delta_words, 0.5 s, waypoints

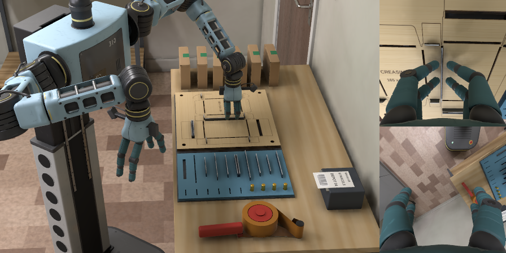R -134 887 1127, 0 100 0, 53 0 85, 112, tips 19 -66 131, 19 66 131, -19 66 131, -19 -66 131. L 140 1213 1811, 0 100 0, 5 0 -100, 13, tips 18 15 131, 19 -14 131, -19 -14 131, -19 14 131. Base. Camera 2056, -1 57 82, 100 2 0

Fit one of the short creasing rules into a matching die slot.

R right 0 tipaway 0 L left 38 up 17 near 103 ccw 32 open 2t500501500i500498500m500498500r500501501 B500500500
